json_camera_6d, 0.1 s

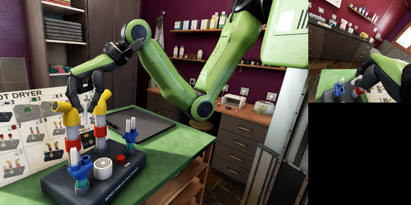R -172 11 415, -15 97 19, -96 -10 -25, 7, tips 15 35 125, 24 55 125, 7 58 126, -10 43 56. Base. Camera 431, 7 -95 -30
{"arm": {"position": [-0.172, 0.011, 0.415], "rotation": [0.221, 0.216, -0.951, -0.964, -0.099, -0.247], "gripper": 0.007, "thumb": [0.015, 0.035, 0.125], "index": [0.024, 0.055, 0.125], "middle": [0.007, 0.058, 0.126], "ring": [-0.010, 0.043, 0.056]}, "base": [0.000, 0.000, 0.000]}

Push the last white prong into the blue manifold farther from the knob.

{"arm": {"position": [-0.168, 0.055, 0.415], "rotation": [0.243, 0.183, -0.953, -0.956, -0.121, -0.267], "gripper": 0.000, "thumb": [0.016, 0.045, 0.122], "index": [0.023, 0.052, 0.124], "middle": [0.006, 0.050, 0.123], "ring": [-0.010, 0.043, 0.056]}, "base": [0.000, 0.000, 0.000]}
